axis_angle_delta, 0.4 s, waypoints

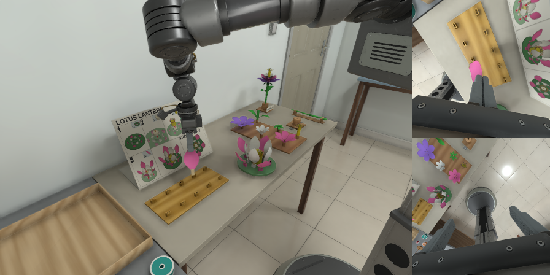R 341 -157 613, 0 0 -100, -20 -98 0, 110. L 369 525 185, -11 -1 -99, 97 -23 -10, 1. Base. Camera -318 726 623, 82 -31 -49, -35 -94 0

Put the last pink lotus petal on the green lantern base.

right position: 0.1 0.0 0.0
left position: -0.7 -13.0 2.6; rotation: 0.01 -0.11 -0.99 28.9; gripper: 0.0
base: 0.0 0.0 0.0
